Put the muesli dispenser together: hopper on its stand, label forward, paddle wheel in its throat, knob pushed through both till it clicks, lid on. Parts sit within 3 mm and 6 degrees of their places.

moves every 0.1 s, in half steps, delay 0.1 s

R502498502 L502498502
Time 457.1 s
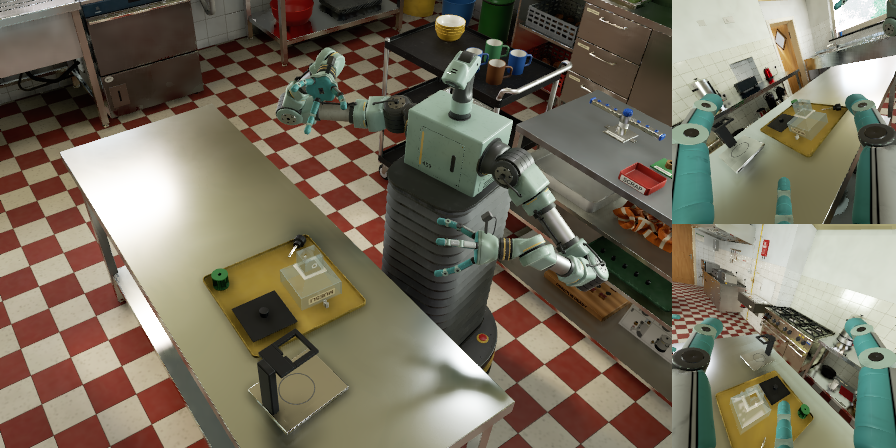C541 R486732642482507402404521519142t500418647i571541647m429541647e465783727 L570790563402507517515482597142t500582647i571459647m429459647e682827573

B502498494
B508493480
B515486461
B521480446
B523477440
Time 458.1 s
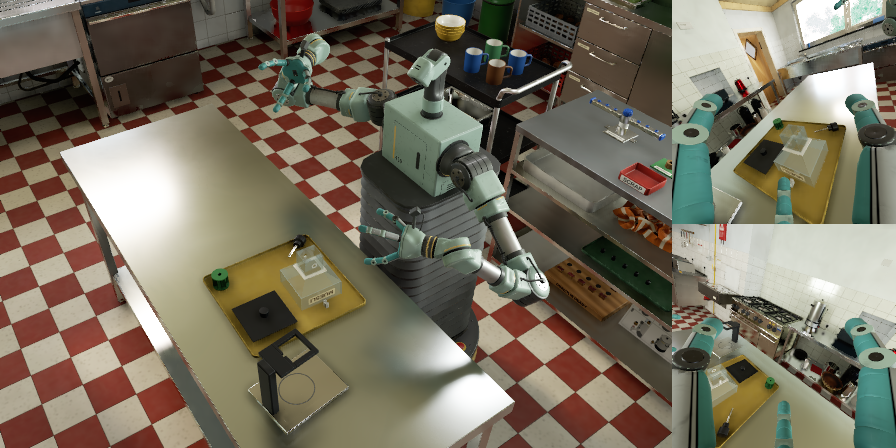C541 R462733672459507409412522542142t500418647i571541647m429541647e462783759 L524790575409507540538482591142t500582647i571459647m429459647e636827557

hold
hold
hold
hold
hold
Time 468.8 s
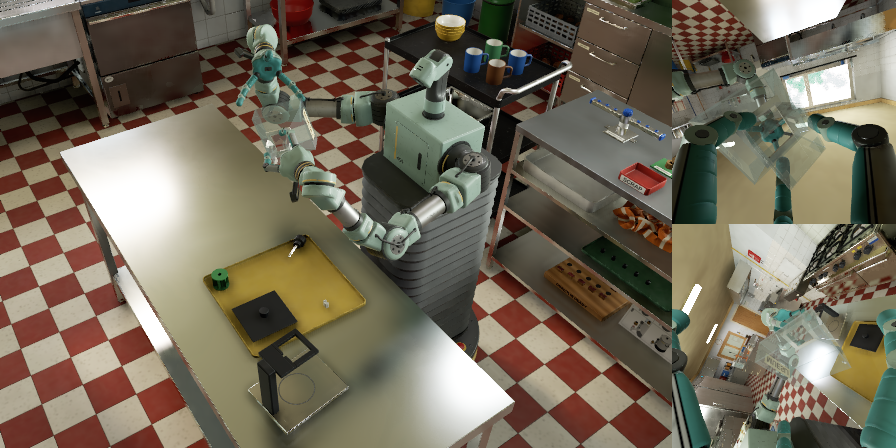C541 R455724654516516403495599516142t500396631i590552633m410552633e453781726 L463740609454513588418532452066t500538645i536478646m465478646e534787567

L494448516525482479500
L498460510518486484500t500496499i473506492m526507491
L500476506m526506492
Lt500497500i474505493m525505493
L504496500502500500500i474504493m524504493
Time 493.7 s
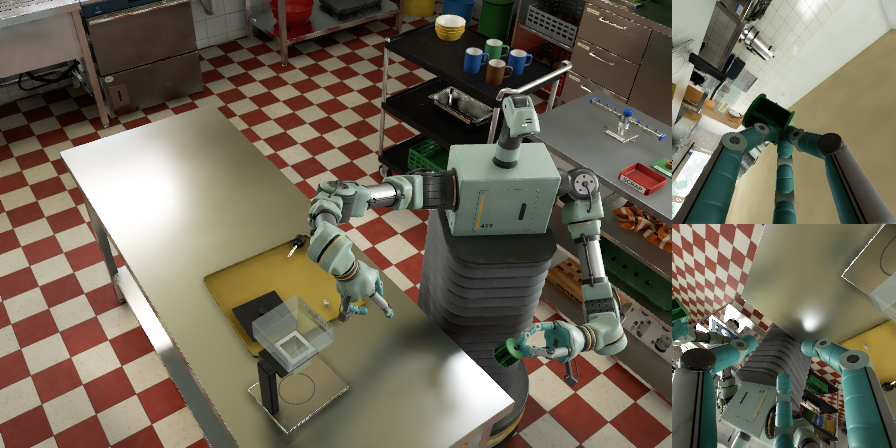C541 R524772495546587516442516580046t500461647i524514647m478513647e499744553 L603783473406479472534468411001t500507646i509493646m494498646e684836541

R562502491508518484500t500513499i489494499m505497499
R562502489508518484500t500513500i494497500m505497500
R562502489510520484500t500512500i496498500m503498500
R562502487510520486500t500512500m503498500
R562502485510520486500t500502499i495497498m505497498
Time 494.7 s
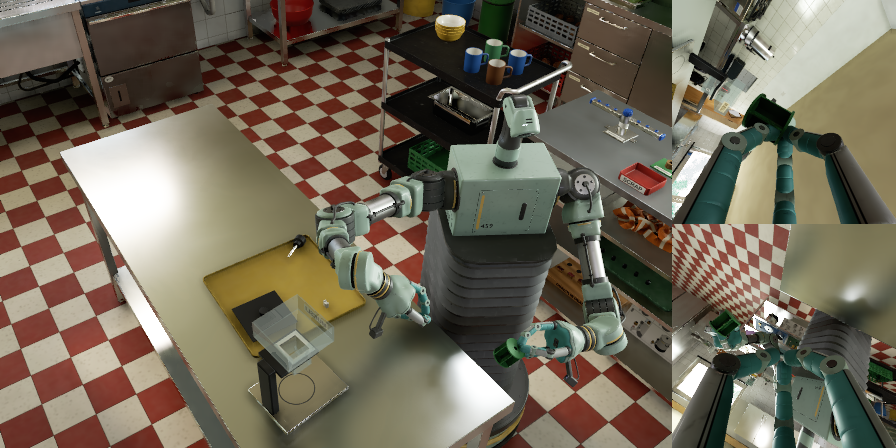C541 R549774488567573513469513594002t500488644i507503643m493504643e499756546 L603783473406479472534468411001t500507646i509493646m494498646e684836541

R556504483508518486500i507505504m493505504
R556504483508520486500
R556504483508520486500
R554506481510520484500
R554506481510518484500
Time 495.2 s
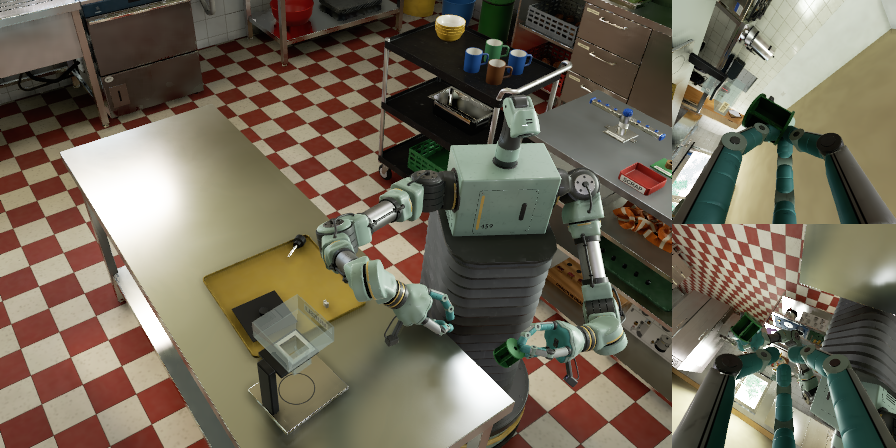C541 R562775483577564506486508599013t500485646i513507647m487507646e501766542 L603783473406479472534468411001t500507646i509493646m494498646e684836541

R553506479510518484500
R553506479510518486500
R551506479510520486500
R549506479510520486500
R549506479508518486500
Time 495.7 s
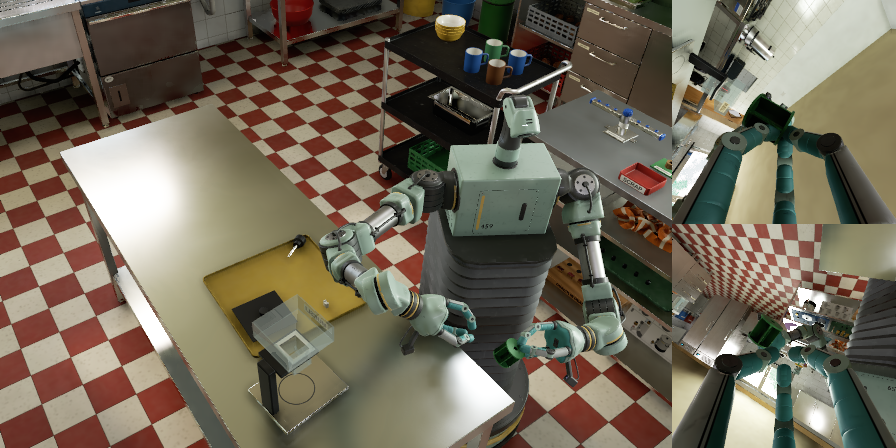C541 R573777478584555500500500600014t500485646i513507647m487507646e503772539 L603783473406479472534468411001t500507646i509493646m494498646e684836541

R544506481508518486500
R536506485506514488500
R526504491504510492500
R516500496502506496500
hold
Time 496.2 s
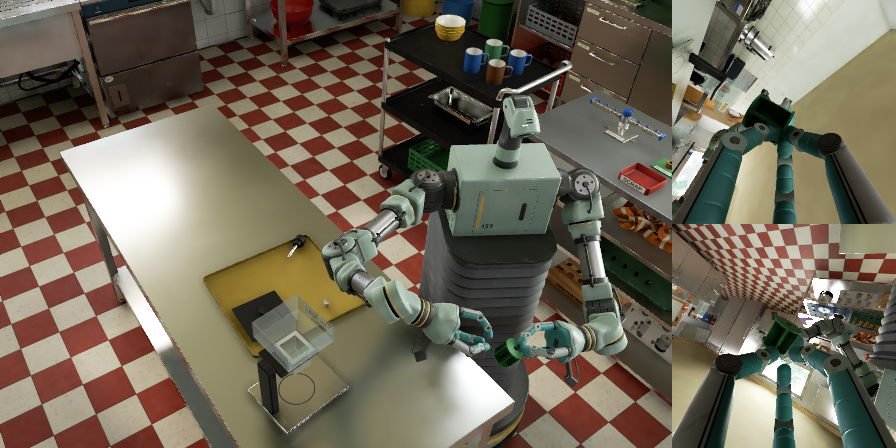C541 R580778474587548494510495599014t500485646i513507647m487507646e504777538 L603783473406479472534468411001t500507646i509493646m494498646e684836541

hold
hold
R506500500502496498500
R510504496504492498500
R522510497506492498500
R532514497506492498500
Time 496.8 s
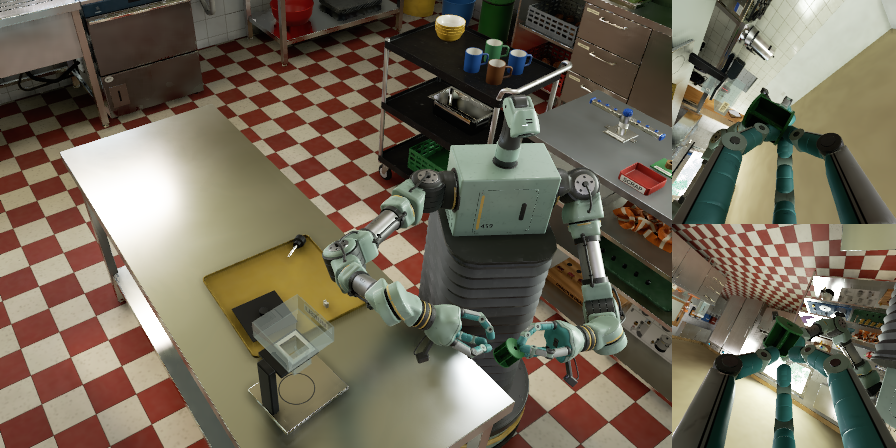C541 R581779473588547497507493600014t500485646i513507647m487507646e507777536 L603783473406479472534468411001t500507646i509493646m494498646e684836541

R538518501
R538518503t500504500i496498500m503498500
R530512505t500505500m504498500
R522508505i495497500m504498500
Rt500505500i495497500m504498500
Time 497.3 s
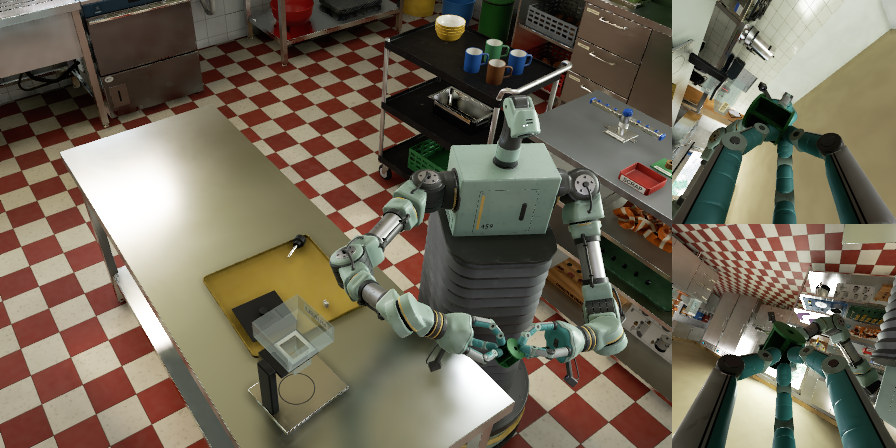C541 R588783473588547500505491599009t500488647i511506647m489506647e510779534 L603783473406479472534468411001t500507646i509493646m494498646e684836541

Rt500499500i495497500m504498500
Ri495497500m504497500 Lt500490495i488508493m513506492
Rt500505498i496497497m503498498 Lt500489494i487509492m514507491
Rt500510496i490494493m509495494 Lt500490495i488508493m513506492
Rt500515493i485491488m514492489 Lt500491495i490507494m511505493
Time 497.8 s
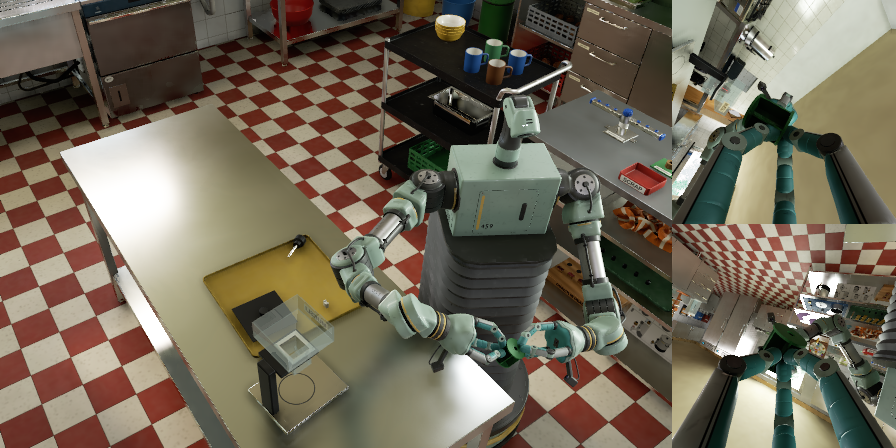C541 R589783473588547500505491599002t500489647i506504647m493504647e510780534 L603783473406479472534468411001t500506646i509493646m493498646e684836541

Ri484490488m515491489
Rt500514493 Lt500493496i493506495m509504495
Lt500498499i497502499m503501499
Lt500501500i501500500m499500500
Lt500502500i502499500m498499500
Lt500503500i503498500m497498500
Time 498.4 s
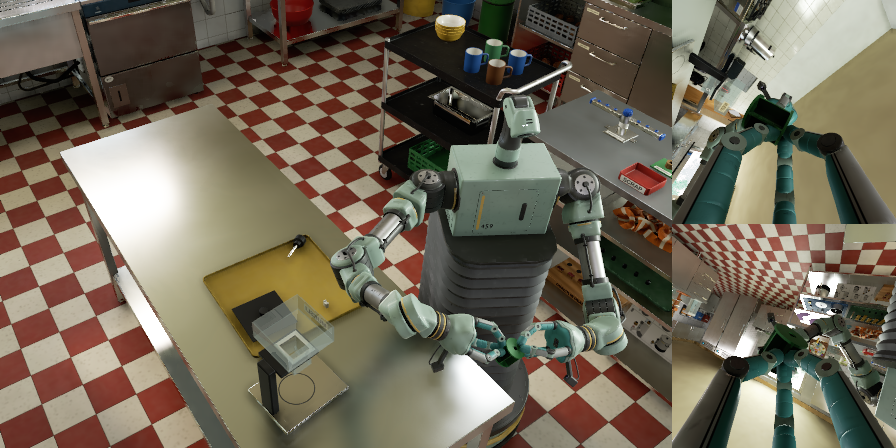C541 R589783473588547500505491599000t500491647i505504646m494504646e510780534 L603783473406479472534468411004t500508647i510492646m492497646e684836541

Lt500504500i504498500m497498500
Lt500513500i513494500m490493500
Lt500515500i517492500m488492500
Li518493500
Li514495500
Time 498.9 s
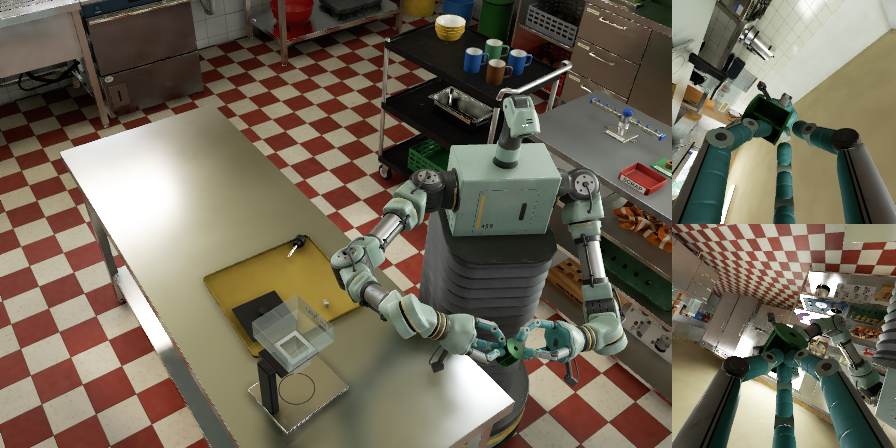C541 R589783473588547500505491599000t500491647i505504646m494504646e510780534 L603783473406479472534468411034t500523647i525484646m481489646e684836541

R502496502 L504498504
R490490504 L520500508
R474482503498498504500 L540506515i501501501
R442472507496494510500 L554508517i498502501
R418466510492488518500 L554508517i492504501
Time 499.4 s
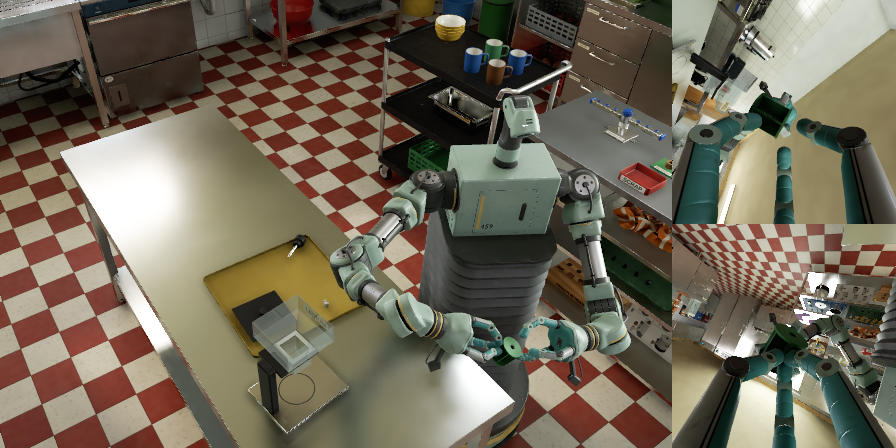C541 R584782473587549501504492600000t500491647i505504646m494504646e509777534 L608784474406479472534469411042t500525647i532483646m478488646e688838543

R394462515489482524500 L536502513i490505500
R384462519487478530500 L518500508
R379464521487476532500 Li495502500
R379464523485476534500
R379466525485476534500
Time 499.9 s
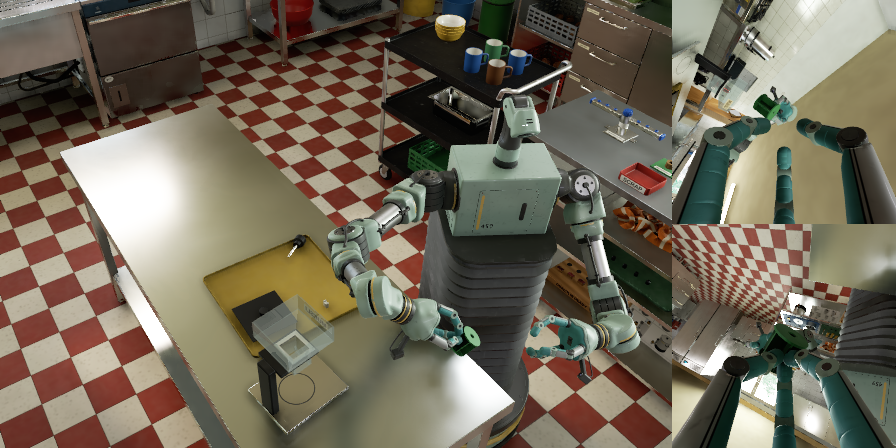C541 R559775476575566508489500599000t500491647i505505646m494504646e507761537 L612785476406479472534468411035t500525647i522487647m478488646e691839544

R381468529485476534500
R381472531487476534500
R381476533487476534500
R379480533487476534500
R379482535485476536500
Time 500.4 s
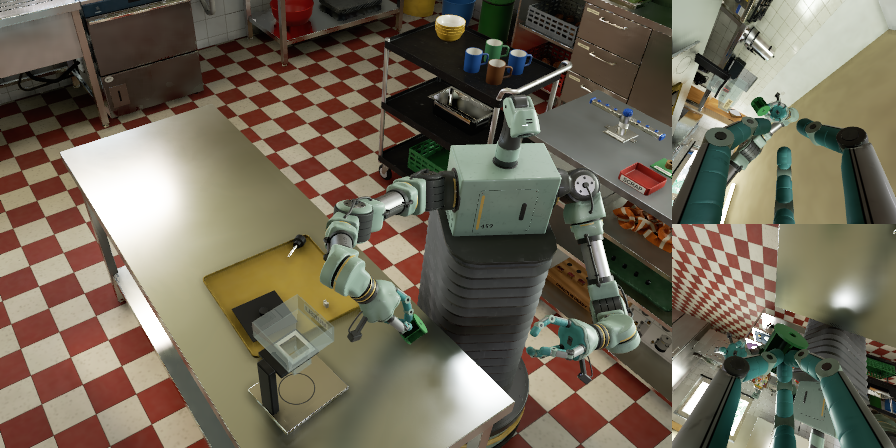C541 R531770482555582512471506596000t500491646i505505646m494504646e511744541 L612785476406479472534468411034t500525647i522487647m478488646e691839544

R379486535485476536500
R381492537485474536500
R381500539485474534500
R383508539485474534500
R383518541485474534500
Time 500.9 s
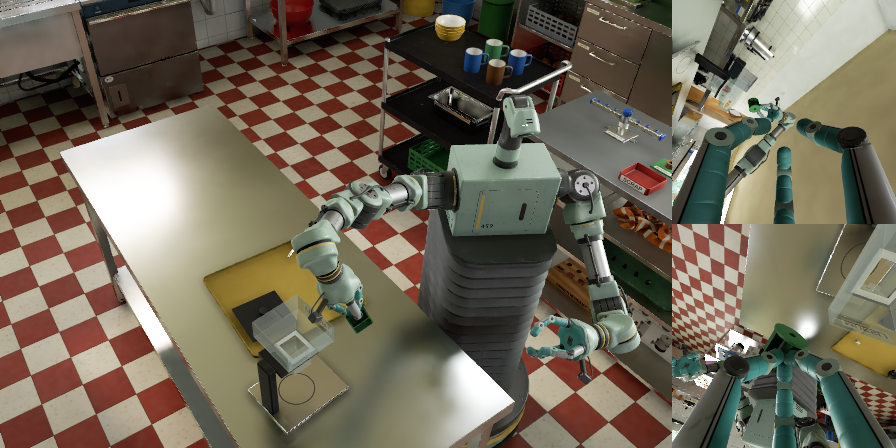C541 R506769488533594510455507589000t500491646i505505646m494504646e513737543 L612785476406479472534468411034t500525647i522487647m478488646e691839544

R385528539487476534500
R391542537487476534500
R399554534487476534500
R415566528487478530500
R435572520487482524500
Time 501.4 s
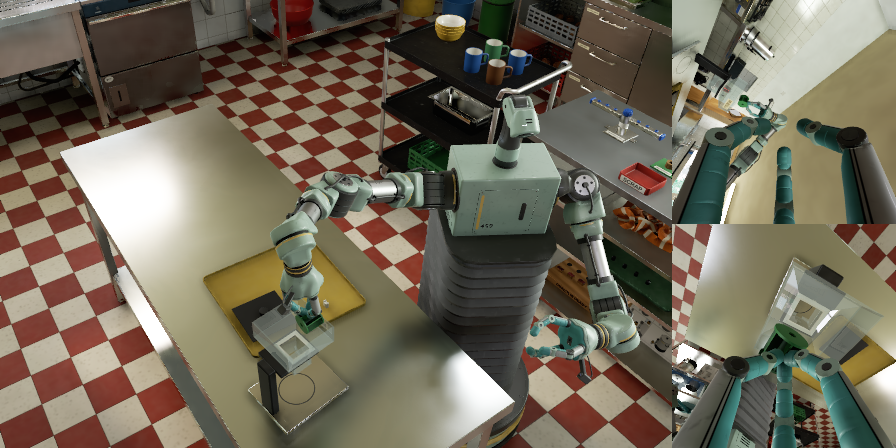C541 R479779496506600504437501577000t500491646i505505646m494504646e496740559 L612785476406479472534468411034t500525647i522487647m478488646e691839544

R462574513492490516500
R482570508
R496556504498498504500
R502540504
R504520504
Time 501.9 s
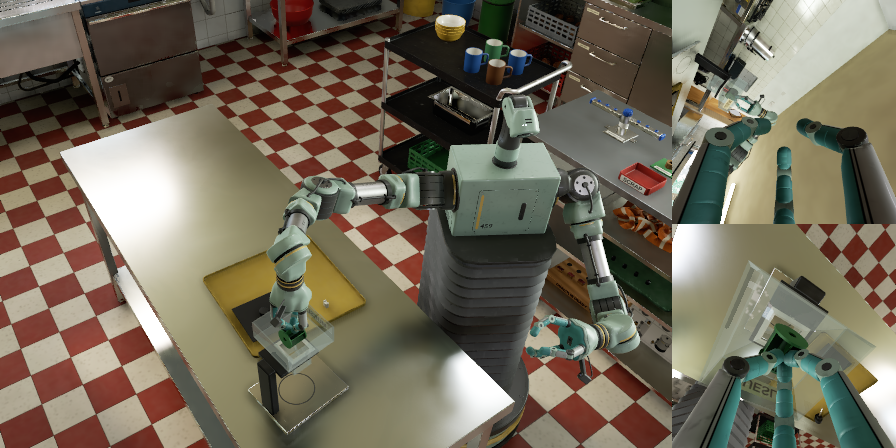C541 R473794497498600500433499574000t500491647i505505646m494504646e488750565 L612785476406479472534468411034t500525647i522487647m478488646e691839544

hold
R504498504
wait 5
L502496502
hold
hold
R504500502
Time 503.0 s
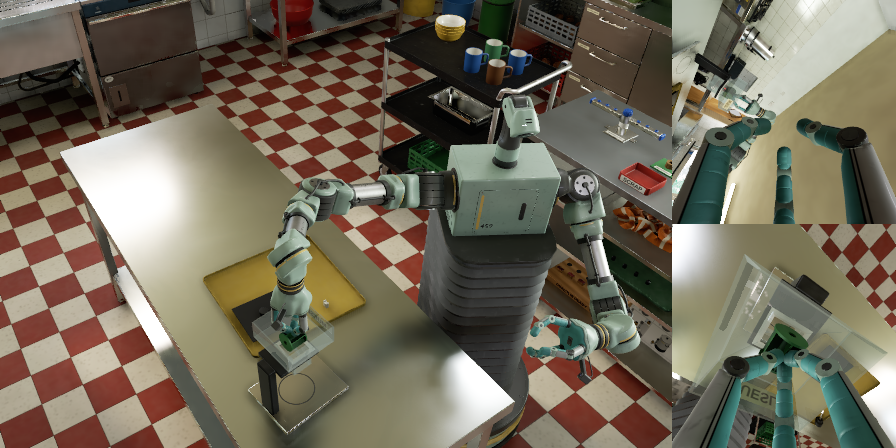C541 R473795497498600500433499574000t500491647i505505646m494504646e487750565 L612785476406479472534468411034t500525647i522487647m478488646e691838544

R504506502500502498500
R504516504
R504524504
R504532504 L502498502
R502536504
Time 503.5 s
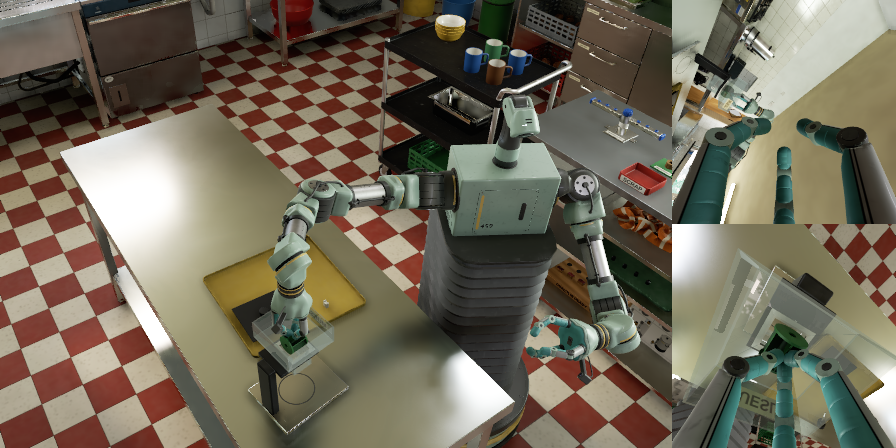C541 R473800497499600500433499575000t500491647i505505646m494504646e486753566 L612785476406479472534468411034t500525647i522487647m478488646e691838544

R502540504
R502538502498500498500
R504534502
R502528504
R502522504
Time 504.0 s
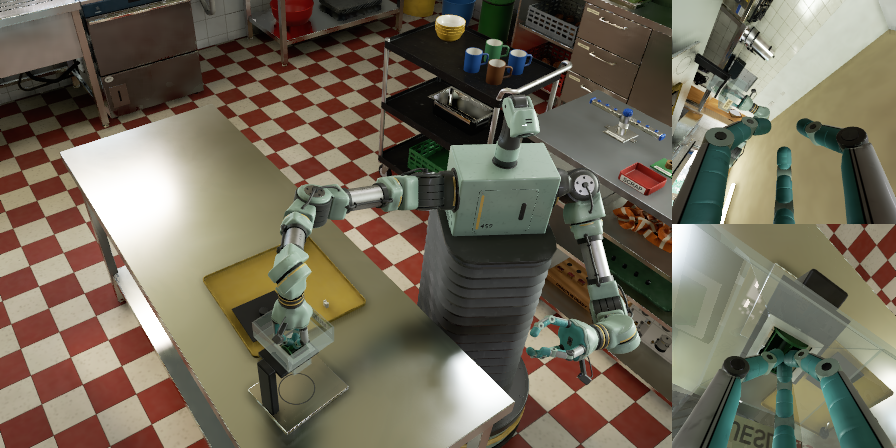C541 R473808497500600500434500575000t500491647i505505646m494504646e484758567 L612785476406479472534468411034t500525647i522487647m478488646e691838544

R504514504
R504508502
hold
hold
hold
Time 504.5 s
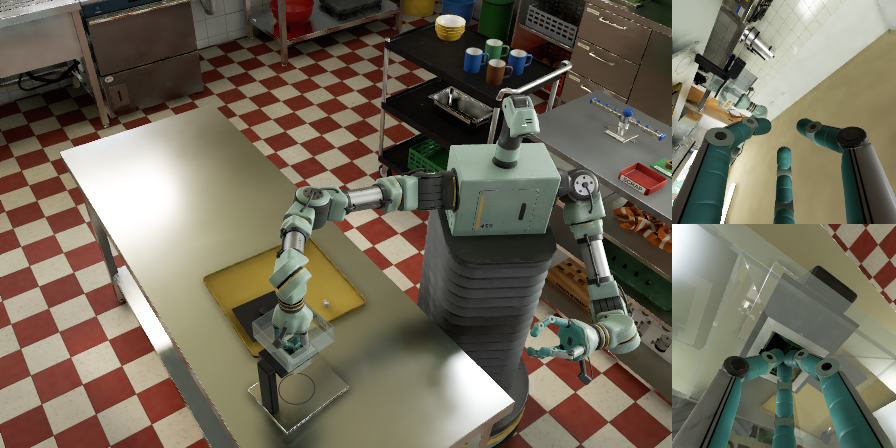C541 R474811497500600500434500575000t500491647i505505646m494504646e484759567 L612785476406479472534468411034t500525647i522487647m478488646e691838544

Rt500510495i488492492m511493493
Rt500503499i496497498m504498498
Rt500499500i501500500m499500500
Rt500498500i502501500m498501500
Rt500497499i503501499m497501499
Rt500497499i503502499m497502499
Rm498501500
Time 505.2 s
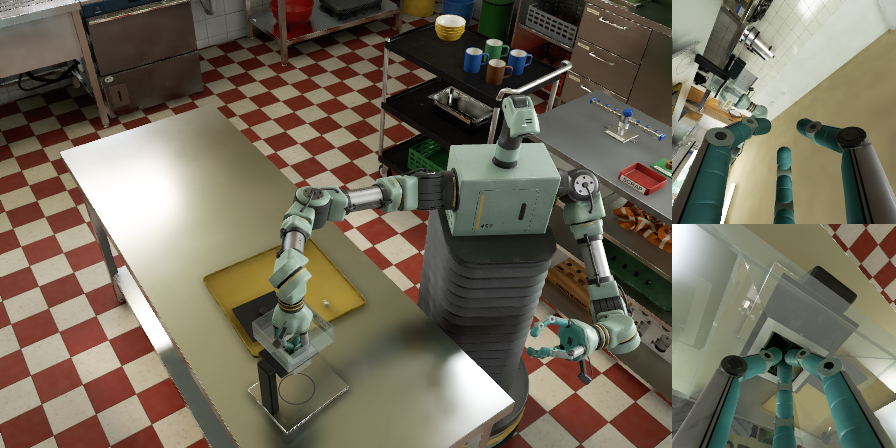C541 R474811497500600500434500575006t500488647i508506646m491506646e484759567 L612785476406479472534468411034t500525647i522487647m478488646e691838544

Ri504502500m498501501
R502494504m498500501
R502482504i503500501m498500501
R502466504
R504442502
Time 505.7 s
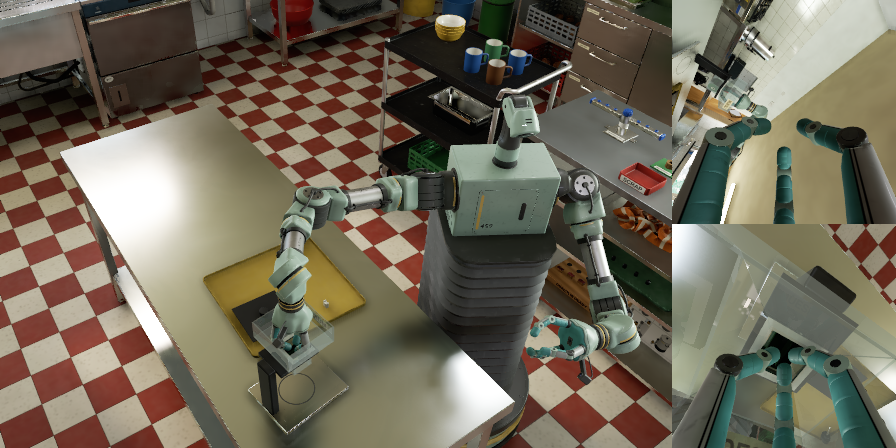C541 R473810497500600499434500575012t500486646i512508646m488507646e484758567 L612785475406479472534468411034t500525647i522487647m478488646e691838544

R504422502
R504408502
R502404504
R502402504
R502406504
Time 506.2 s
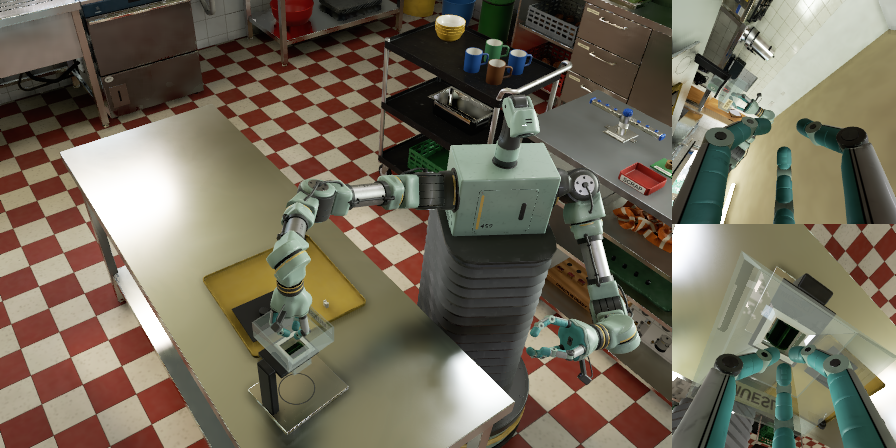C541 R474793497500600499434501575012t500486646i513507647m488507647e489748565 L612785476406479472534468411034t500525647i522487647m478488646e691838544

R502422502
R504442502
R504466502
hold
hold
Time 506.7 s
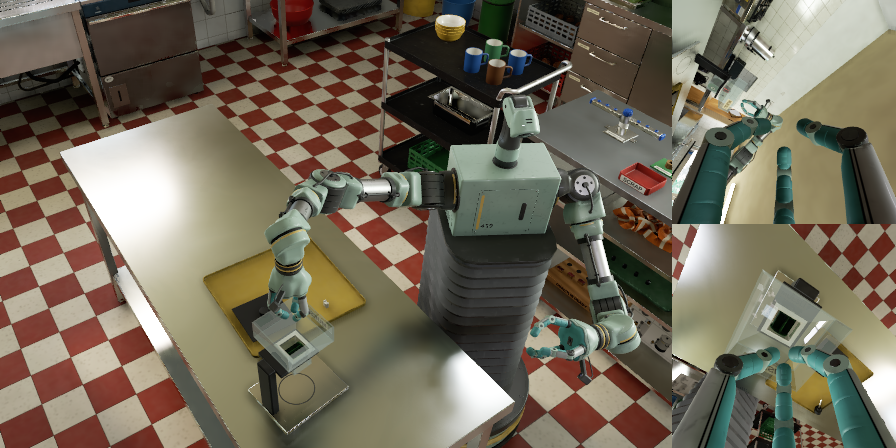C541 R474780497500600499434501575012t500486646i513507647m488507647e493741562 L612785475406479472534468411034t500525647i522487647m478488646e691838544

R502498504
hold
hold
B500501494
B501501483
B502502469
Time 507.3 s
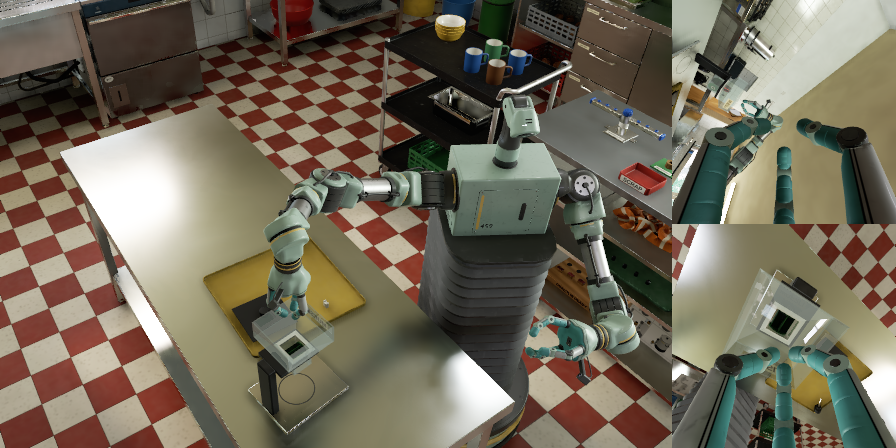C541 R471780500500600500435500576012t500486646i513507647m488507647e493741565 L610785476406479474532468411034t500525647i522487647m478488646e690838543

B503503458
B503505447
B504505438
B505505431
B505506426
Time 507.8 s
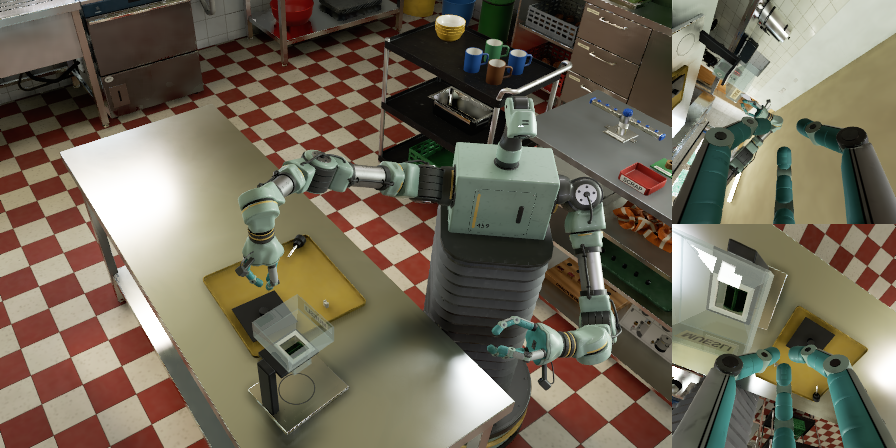C541 R453780529500600499451500587012t500486646i513507647m488507647e486741589 L584785478402479493514468406034t500525647i522487647m478488646e675838528

B505506422
B505506420
B505506421
B505506424
B505505428
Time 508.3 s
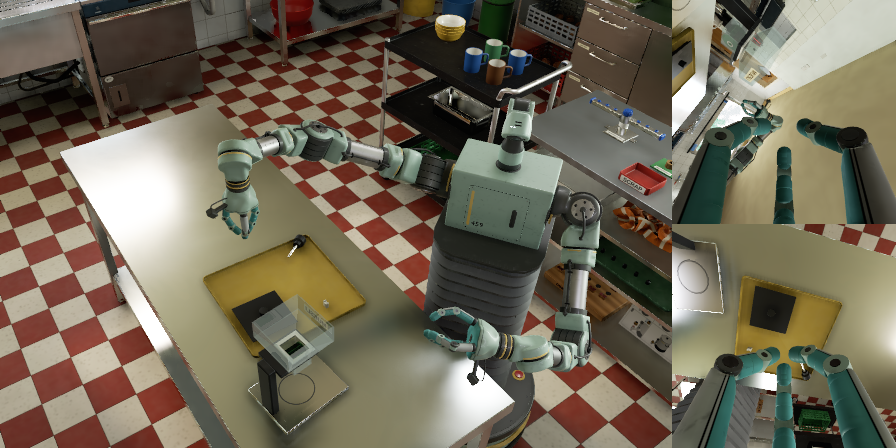C541 R437780577500600499478501598012t500486646i513507647m488507647e486741624 L548785491404479521487468406034t500525647i522487647m478488646e650838513

B504505435
B503505444
B503504455
B502502466
B501501479
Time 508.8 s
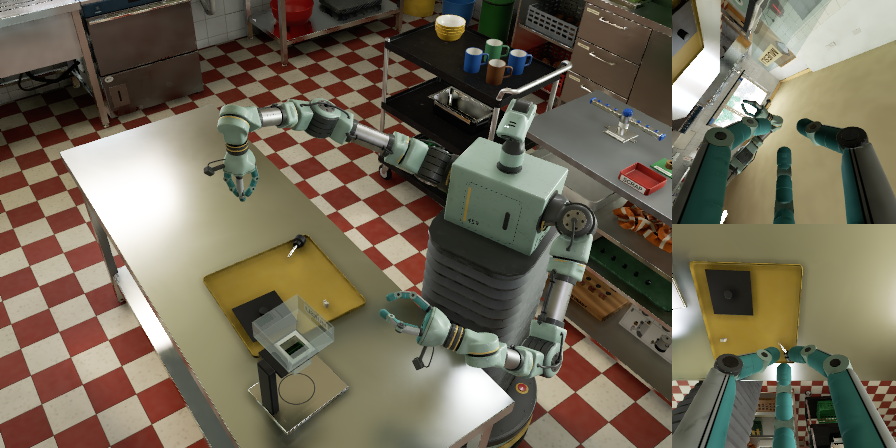C541 R435780610500600499497501600012t500486646i513507647m488507647e492741647 L528785505410479538469468410034t500525647i522487647m478488646e632838507

B501501491
hold
hold
hold
hold
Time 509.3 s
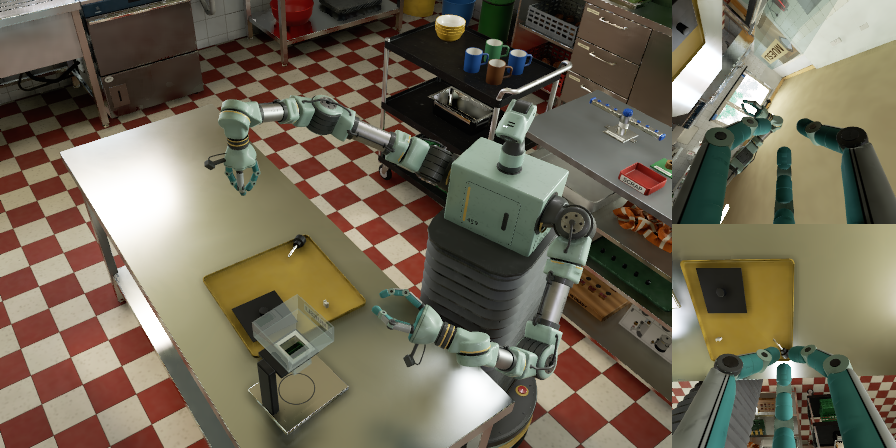C541 R435780612500600500498500600012t500486646i513507647m488507647e492741649 L526785506411479540468469411034t500525647i522487647m478488646e630838507

hold
hold
hold
hold
R514510508498496500500t500495500i503502500m496502500
R524528521494492500500t500487500i511506500m489507500
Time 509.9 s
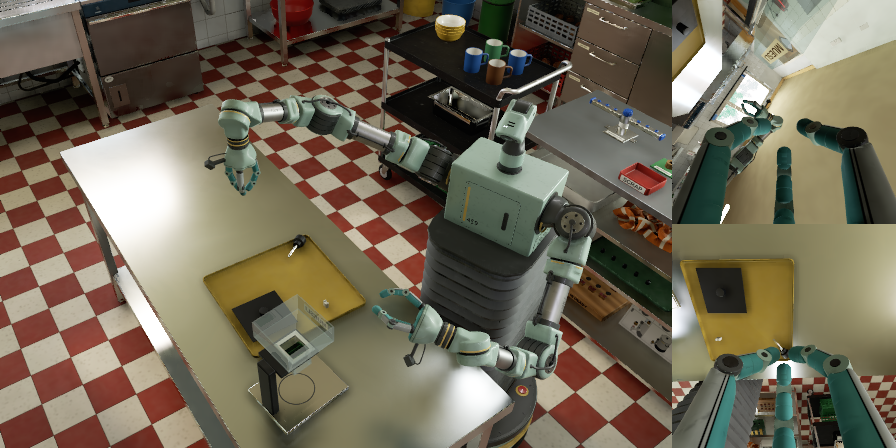C541 R435780613500600500498500600013t500486646i513507647m488507647e492742650 L526785506411479540468468411034t500525647i522487647m478488646e630838507

R539554541488484498500t500480500i517510500m482511500
R553574557484478496500t500483500i515509500m484509500
R562586568482474496500
R566590570482472496500
R566590570482470496500
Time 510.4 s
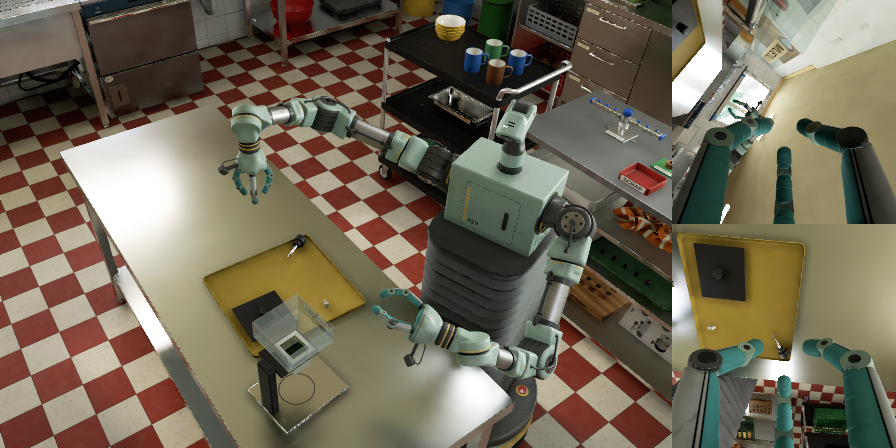C541 R444794623502599490484510598054t500464646i530517647m470517647e495758675 L526785506411479540467468411034t500525647i522487647m478488646e630838507

R566590570482470496500
R566592570482472496500
R564596568482472494500
R563600562482472494500
R563604556482470494500
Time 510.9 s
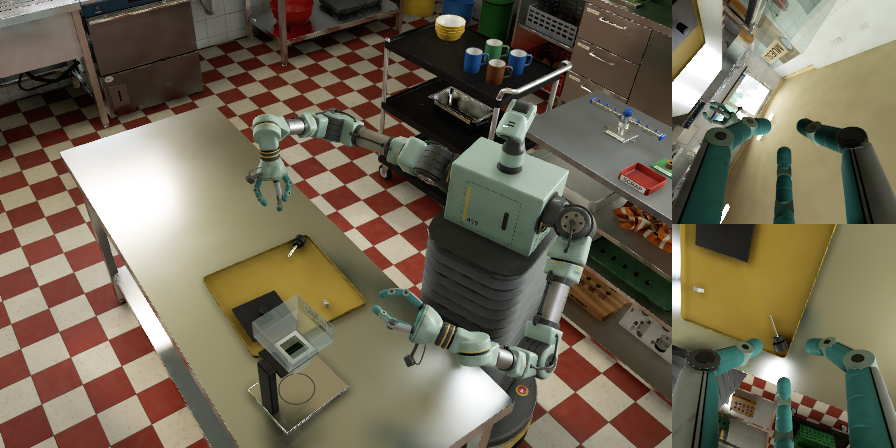C541 R458815637509597478464524590056t500464646i531518647m469518647e504785694 L526785506411479540468468411034t500525647i522487647m478488646e630838507

R559606543482472496500
R555606533482472496500
R544588521486478496500
R532566513490484498500
R518536504
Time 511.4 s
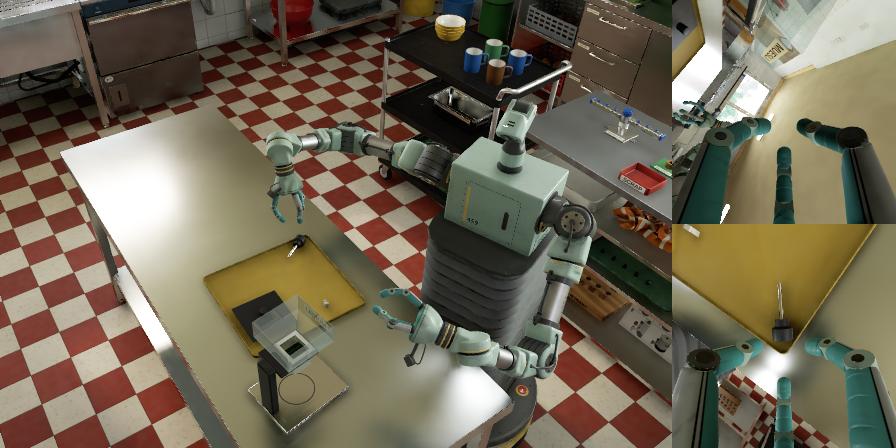C541 R469837645518593468448536578056t500464646i531518647m469518647e516800703 L526785506411479540468468411034t500525647i522487647m478488646e630838507

R510516500498496500500
Re498506496
hold
hold
hold
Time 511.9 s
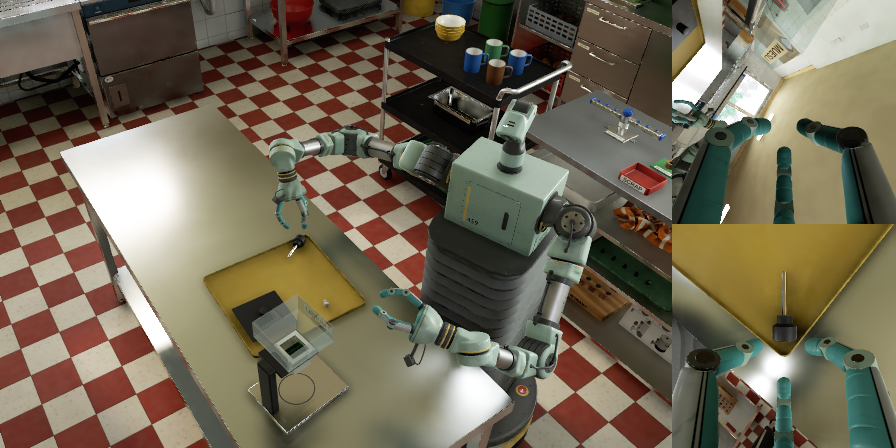C541 R470841645519593467446537576056t500464646i531518647m469518647e517802703 L526785506411479540468468411034t500525647i522487647m478488646e630838507

hold
hold
R502494500
hold
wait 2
R504498498504500502500
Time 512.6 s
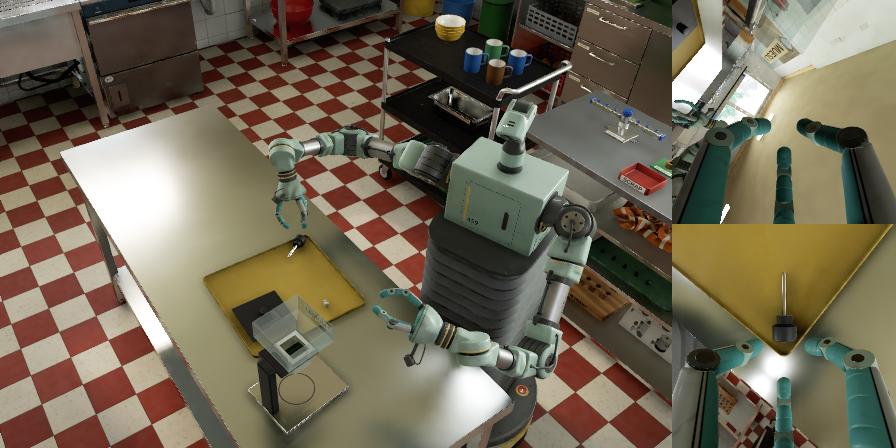C541 R470841645519593467446537576056t500464646i531518647m469518647e516801703 L526785506411479540468468411034t500525647i522487647m478488646e630838507

R506498496510498506500
R508500490518498510500
R508500488524498515500
R510500484526498515500
R510500484528498517500
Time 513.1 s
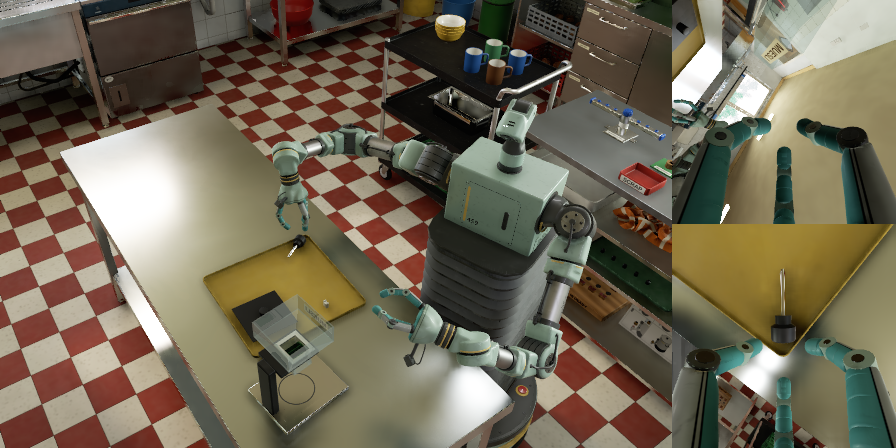C541 R471842643512597480443523579056t500464646i531518647m469518647e515798702 L526785506411479540468468411034t500525647i522487647m478488646e630838507

R510500484528498517500e478456491
R510502486528498517500e474448487
R512502486526498515500e472448483
R510506486524498515500e472456479
R508518490520498510500e476464481
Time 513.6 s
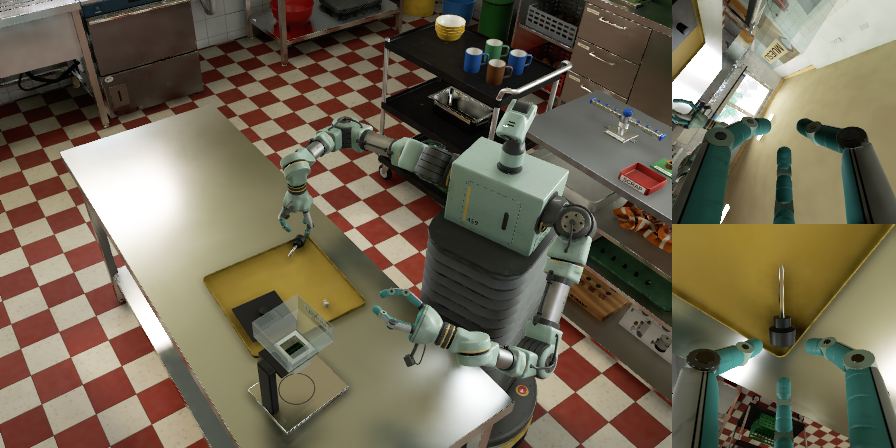C541 R472843640501600500441500581056t500464646i531518647m469518647e510789700 L526785506411479540468468411034t500525647i522487647m478488646e630838507

R506532494514498508500e482472486
R504540500e490484492
R504538502t500504500i496497500m504498500e494486496
R502530502i495497500
R502520502t500504500m504498500
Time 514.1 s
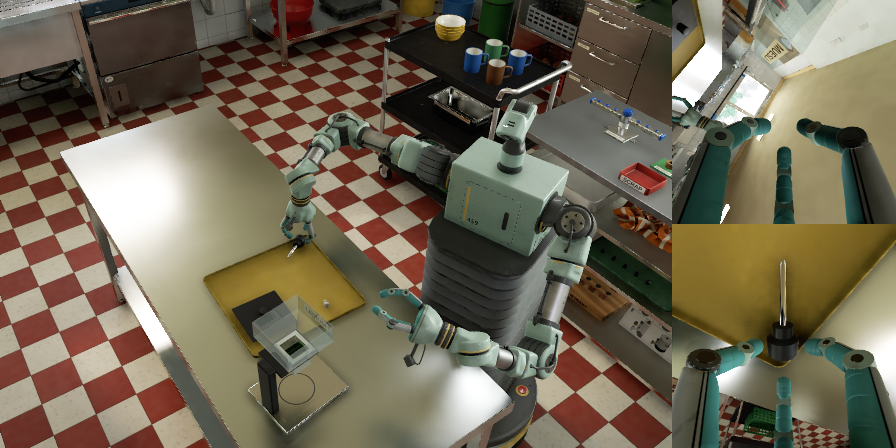C541 R473851640497600507440493580050t500467646i528516647m471517647e508785698 L526785506411479540468468411034t500525647i522487647m478488646e630838507

Rt500504500i495497500m504498500
Rt500504500i495497500m504498500
Rt500504500i495497500m504498500
Rt500499500i500499499m504498500
Rm504498500
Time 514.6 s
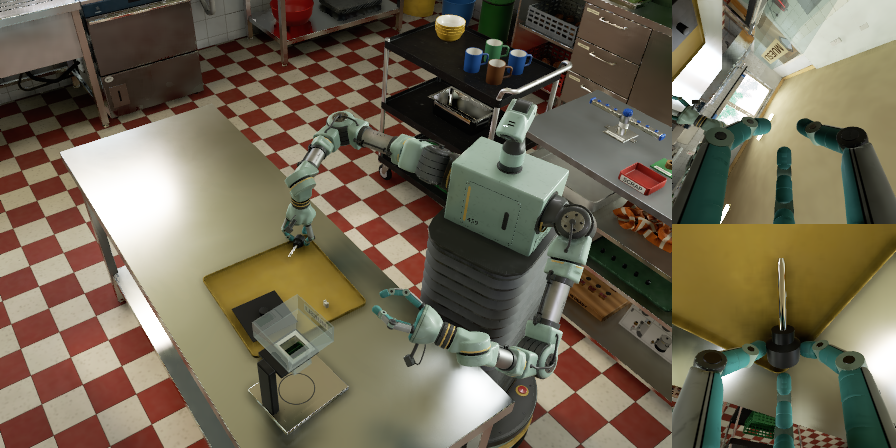C541 R473852640497600507440493580041t500470647i524514647m477514647e508785698 L526785506411479540468468411034t500525647i522487647m478488646e630838507

Rm504497500
Rm504497500
Rm504497500
Ri500501500m504498500
Rm504498500
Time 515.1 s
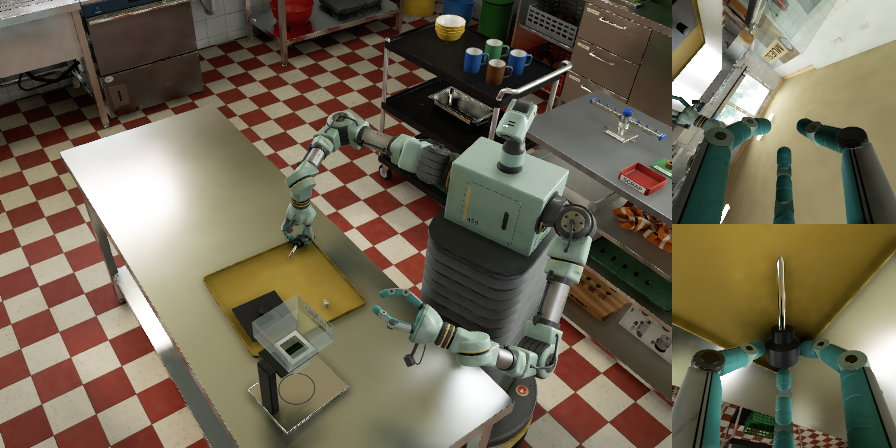C541 R473852640497600507440493580038t500468647i525514646m482510647e508785698 L526785506411479540468468411034t500525647i522487647m478488646e630838507

Rm504498500
Rm504498500
Rm505498500
Rm505497500
Rm505497500
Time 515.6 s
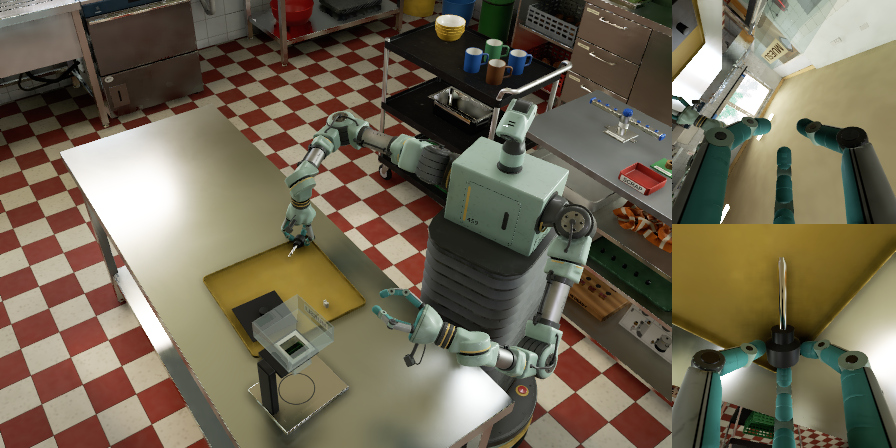C541 R473852640497600507440493580033t500469646i525515646m488507647e508785698 L526785506411479540468468411034t500525647i522487647m478488646e630838507

Rm505497500
Rm505497500
R504494500m505497499 L502498500t500496500i496502500m503502500
R504482500t500504499i496497499m505497497 L498506500494500498500t500495500i495503500m504502500
R504466498498500498500t500511497i487492495m512493492 L494518500486502496500t500495500
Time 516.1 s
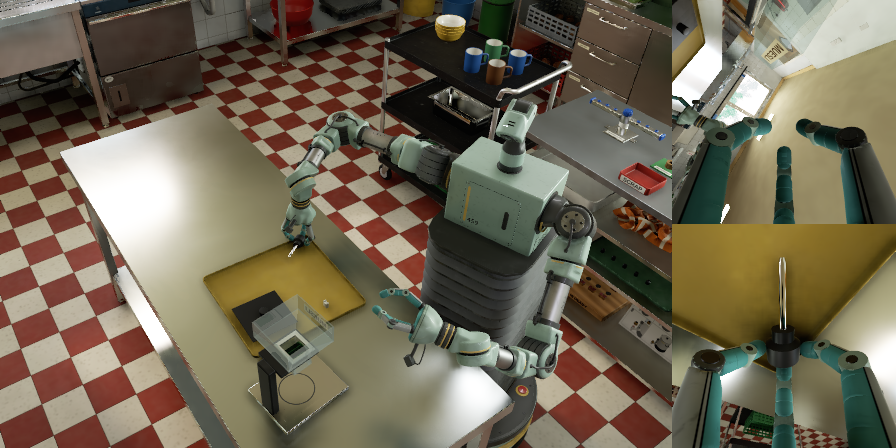C541 R473852640497600507440493580027t500469646i524515646m495503646e508785698 L526785506411480540467468411029t500522647i519489647m480489646e630838507

R506442488494502494500t500518494i479487490m518490486 L486536498474502493500t500495500i495503500m504502500
R511424474490504486500t500515494i482489491m515491488 L480550496466504491500t500495500i495503500m504502500
R517416452485506478500t500515494i483489491m514492489 L476560493460504489500t500495500i495503500m504502500
R526418435479508469500t500516494i482488490m514492489 L476564493458504487500t500495500i495503500m504502500
R532428421475508465500t500516493i480487489m515491488 L476568491456502487500t500495500i495503500m504502500
